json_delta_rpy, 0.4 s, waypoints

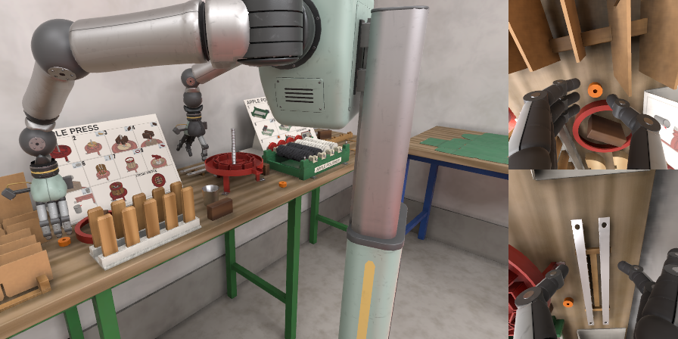R 636 -332 82, 0 0 -100, 94 -33 0, 76, tips 0 -48 145, 23 103 129, 0 46 146, -23 101 131. L 652 288 61, 0 1 -100, 82 -57 0, 40, tips 0 30 145, 23 -28 146, 0 -28 147, -23 -28 146. Base. Camera -154 772 499, 40 -85 -34, -90 -43 -1

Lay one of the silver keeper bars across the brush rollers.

{"right": {"position": {"x": -14.0, "y": -32.9, "z": -5.7}, "rotation": {"roll": 0.0, "pitch": 0.1, "yaw": -0.2}, "thumb": {"thumb_x": 0.0, "thumb_y": 0.0, "thumb_z": -0.2}, "index": {"index_x": 0.0, "index_y": 0.2, "index_z": 0.4}, "middle": {"middle_x": 0.0, "middle_y": 0.5, "middle_z": -0.4}, "ring": {"ring_x": 0.0, "ring_y": 2.1, "ring_z": -1.4}}, "left": {"position": {"x": 2.7, "y": -0.3, "z": -18.5}, "rotation": {"roll": 0.0, "pitch": 0.0, "yaw": 0.1}, "thumb": {"thumb_x": 0.0, "thumb_y": -0.9, "thumb_z": 0.0}, "index": {"index_x": 0.0, "index_y": 0.6, "index_z": 0.7}, "middle": {"middle_x": 0.0, "middle_y": 1.4, "middle_z": -0.5}, "ring": {"ring_x": 0.0, "ring_y": -0.3, "ring_z": 0.1}}}
